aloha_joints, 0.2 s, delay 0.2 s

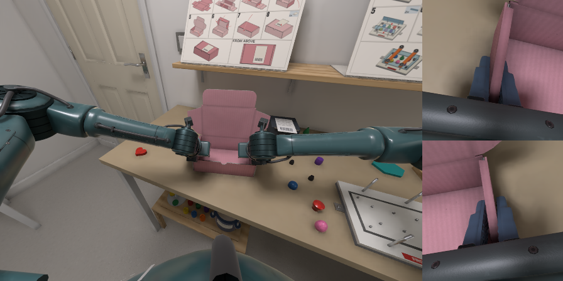R joints 93 34 -105 115 -137 81 -90, 523 -124 38, 67 -11 -73, -5 -99 11, 12. L joints 101 30 -114 112 48 -66 94, 528 87 27, 65 -3 -76, -6 -100 0, 9. Torso joints 251. Base. Camera 114 6 412, 79 6 -62, 7 -100 0
[1.757, 0.517, -1.993, 1.953, 0.837, -1.151, 1.644, 0.08, 1.628, 0.592, -1.824, 2.006, -2.383, 1.417, -1.567, 0.11, 0.251, 0.000, 0.000, 0.000]

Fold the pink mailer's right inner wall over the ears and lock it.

[1.744, 0.514, -2.002, 1.954, 0.799, -1.153, 1.665, 0.23, 1.589, 0.574, -1.854, 1.977, -2.426, 1.412, -1.543, 0.07, 0.251, 0.000, 0.000, 0.000]
